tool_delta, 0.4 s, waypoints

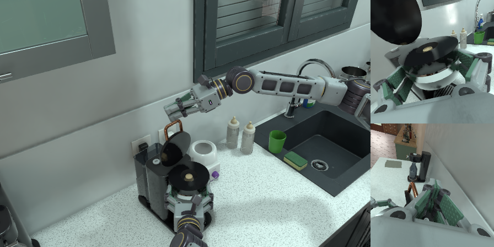R -48 516 776, -91 35 -23, -25 1 97, 0. L 3 735 652, 1 20 98, 100 0 -1, 106. Camera 1804, -1 58 81, 100 1 0

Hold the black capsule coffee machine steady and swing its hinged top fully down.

R491454481499496500500 L500501501500500500490
